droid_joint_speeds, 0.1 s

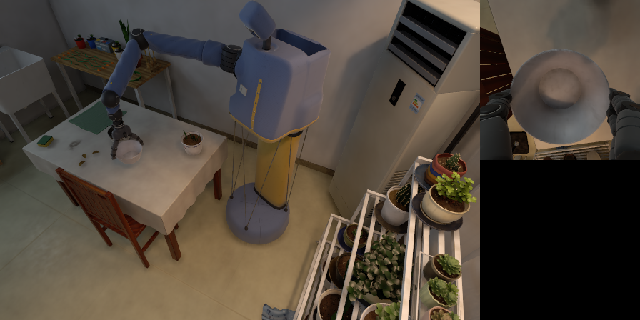R joints 102 58 -121 101 -68 1 -56, 730 -473 948, 2 0 -100, -99 -12 -2, 152, tips 0 -94 175, 15 92 177, -15 93 176. Torso joints 809. Base. Camera 1033 899 2140, -47 -52 -72, -75 66 2

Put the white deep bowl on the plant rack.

[0.15, -0.14, 0.13, 0.31, -0.18, 0.03, 0.31, 0.02, 0.000, 0.000, 0.000, 0.000, 0.000, 0.000, 0.000, 0.000, 0.000, -0.013, 0.000, 0.000, 0.00]
